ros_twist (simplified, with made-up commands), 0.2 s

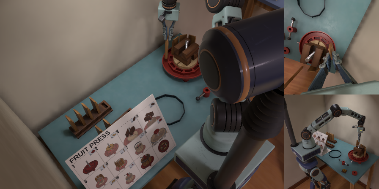R 575 -270 994, 1 2 -100, 79 61 2, 8. Base. Camera -132 437 1919, 47 -33 -82, -65 -75 -7

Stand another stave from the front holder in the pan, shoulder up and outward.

twist: {linear: {x: -0.028, y: -0.033, z: -0.047}, angular: {x: 0.01, y: 0.01, z: 0.07}}
gripper: {position: 0.000}
cmd_vel: {linear: {x: 0.000, y: 0.000}, angular: {z: 0.00}}
